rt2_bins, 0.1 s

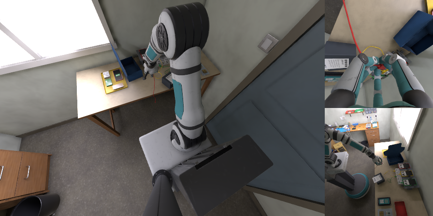R 643 -57 1021, 46 -13 -88, 84 -25 48, 16, tips 0 -11 144, 11 -3 144, 14 11 146, -15 13 146, -10 -3 144. Base. Camera 0 158 1666, 41 -21 -89, -44 -90 0

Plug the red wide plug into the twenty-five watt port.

0 139 121 126 128 128 128 253 128 128 128 128 128 128 128 128 128 128 128 128 128 128 128 128 128 128
